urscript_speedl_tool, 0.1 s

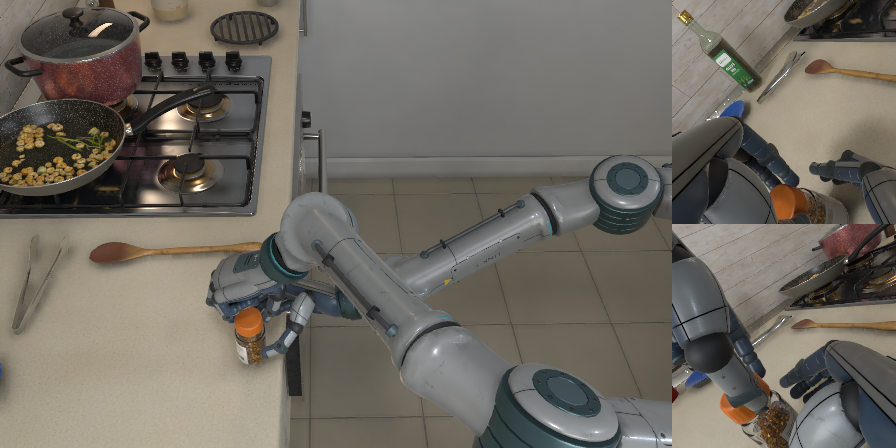R -114 754 573, -73 39 -57, -62 0 79, 66, tips 15 7 122, 21 89 123, 4 87 123, -12 88 120, -28 90 104. L -119 706 572, -3 100 -1, 98 2 -21, 26, tips 15 -21 121, 23 -58 122, 2 -66 123, -8 -29 64, -17 -31 56. Camera 810, 0 69 73, 100 -1 0

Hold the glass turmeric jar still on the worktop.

speedl(in_tool([0.000, -0.001, 0.010, 0.00, 0.00, 0.00]), a=5) # right
rq_move(120) # right
set_thumb([0.000, 0.012, 0.001]) # right
set_index([0.000, -0.027, 0.001]) # right
set_middle([0.000, -0.039, 0.001]) # right
set_ring([0.000, -0.036, 0.001]) # right
set_little([0.003, -0.041, 0.012]) # right
speedl(in_tool([0.000, 0.000, 0.000, 0.00, 0.00, 0.00]), a=5) # left
rq_move(225) # left
set_thumb([0.000, 0.000, 0.000]) # left
set_index([0.000, 0.000, 0.000]) # left
set_middle([0.000, 0.000, 0.000]) # left
set_ring([0.000, 0.000, 0.000]) # left
set_little([0.000, 0.000, 0.000]) # left
